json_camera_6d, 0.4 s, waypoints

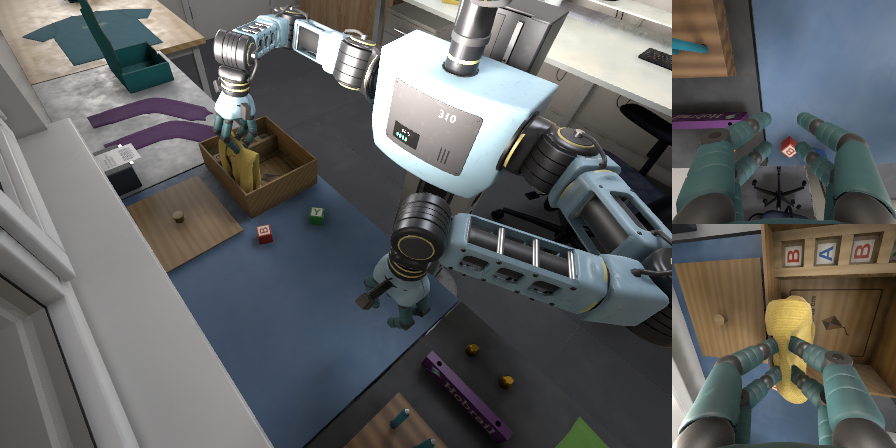R -247 -197 855, -19 71 67, 74 -34 58, 1, tips 18 -9 130, 19 8 131, -19 10 132, -19 -7 131. L 98 143 609, -4 63 78, -61 -63 48, 26, tips 19 21 131, 19 -21 131, -19 -21 131, -19 21 131. Base. Camera 716, 4 -63 -78
{"right": {"position": [-0.247, -0.197, 0.855], "rotation": [-0.644, -0.610, 0.461, 0.740, -0.344, 0.578], "gripper": 0.001, "thumb": [0.018, -0.009, 0.130], "index": [0.019, 0.008, 0.131], "middle": [-0.019, 0.010, 0.132], "ring": [-0.019, -0.007, 0.131]}, "left": {"position": [0.098, 0.143, 0.609], "rotation": [-0.789, 0.455, -0.413, -0.613, -0.631, 0.476], "gripper": 0.026, "thumb": [0.019, 0.021, 0.131], "index": [0.019, -0.021, 0.131], "middle": [-0.019, -0.021, 0.131], "ring": [-0.019, 0.021, 0.131]}, "base": [0.000, 0.000, 0.000]}

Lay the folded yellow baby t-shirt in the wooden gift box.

{"right": {"position": [-0.222, -0.207, 0.876], "rotation": [-0.645, -0.612, 0.458, 0.754, -0.412, 0.511], "gripper": 0.000, "thumb": [0.018, 0.013, 0.118], "index": [0.019, -0.026, 0.108], "middle": [-0.019, -0.024, 0.109], "ring": [-0.019, 0.025, 0.109]}, "left": {"position": [0.098, 0.143, 0.609], "rotation": [-0.789, 0.455, -0.413, -0.612, -0.631, 0.476], "gripper": 0.026, "thumb": [0.019, 0.020, 0.131], "index": [0.019, -0.021, 0.132], "middle": [-0.019, -0.021, 0.132], "ring": [-0.019, 0.021, 0.131]}, "base": [0.000, 0.000, 0.000]}
